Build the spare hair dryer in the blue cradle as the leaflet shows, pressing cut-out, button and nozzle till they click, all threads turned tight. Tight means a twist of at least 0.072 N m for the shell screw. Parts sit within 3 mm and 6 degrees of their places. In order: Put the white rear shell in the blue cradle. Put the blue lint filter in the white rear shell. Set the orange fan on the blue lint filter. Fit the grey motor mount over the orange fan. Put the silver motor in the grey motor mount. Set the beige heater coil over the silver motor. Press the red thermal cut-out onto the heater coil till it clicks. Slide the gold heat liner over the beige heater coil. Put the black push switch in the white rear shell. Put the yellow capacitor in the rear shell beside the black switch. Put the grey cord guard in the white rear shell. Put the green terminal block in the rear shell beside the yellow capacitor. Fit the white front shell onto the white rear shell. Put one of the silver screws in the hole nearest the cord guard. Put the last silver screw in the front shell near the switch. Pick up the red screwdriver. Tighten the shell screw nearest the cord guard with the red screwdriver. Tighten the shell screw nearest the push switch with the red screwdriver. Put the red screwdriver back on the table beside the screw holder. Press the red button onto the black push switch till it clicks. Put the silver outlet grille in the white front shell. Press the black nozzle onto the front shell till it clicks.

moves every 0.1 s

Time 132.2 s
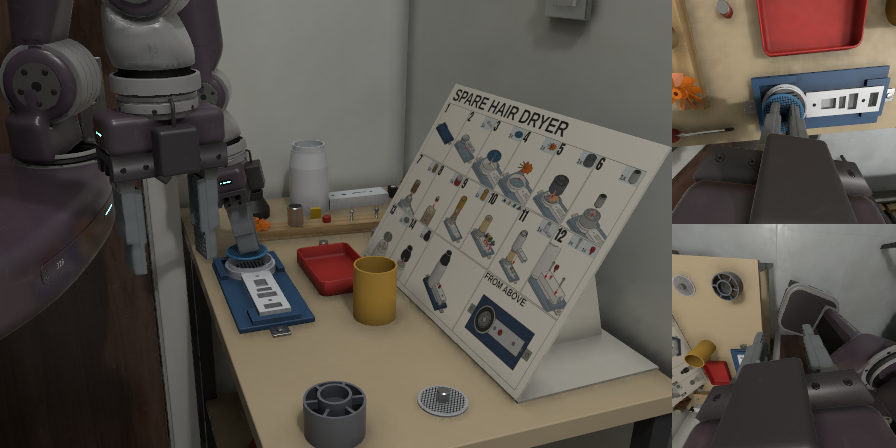C521 R464560385499600500415499447052e413455385 L469597482521598501506500400014e441472480

hold
hold
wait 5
L500500500
hold
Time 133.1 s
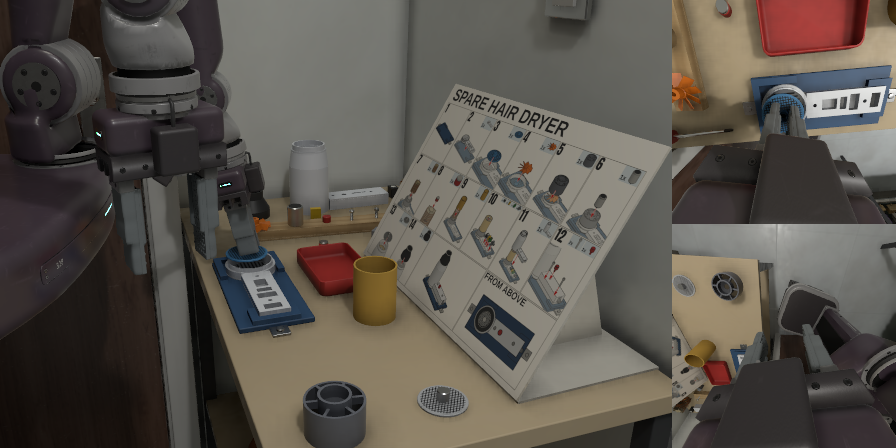C521 R464560385499600500415499447052e413455385 L469597482521598501506500400014e442473480

L502501499
L504502497501500500500
L503503498
L501503499
